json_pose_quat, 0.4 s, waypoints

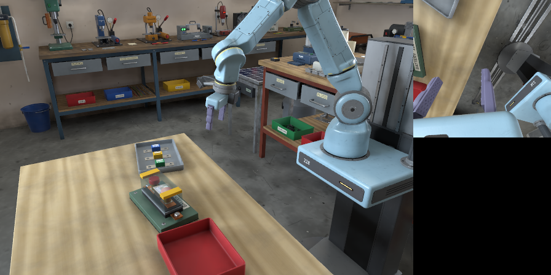R 498 -121 1033, 7 -13 -99, -81 -59 2, 72. Base. Camera 945 729 1399, -38 -82 -42, -90 43 -2
{"arm": {"position": [0.498, -0.121, 1.033], "rotation": [0.043, 0.889, -0.452, 0.060], "gripper": 0.072}, "base": [0.000, 0.000, 0.000]}

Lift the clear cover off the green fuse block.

{"arm": {"position": [0.637, -0.034, 1.012], "rotation": [0.137, 0.794, -0.560, 0.194]}}
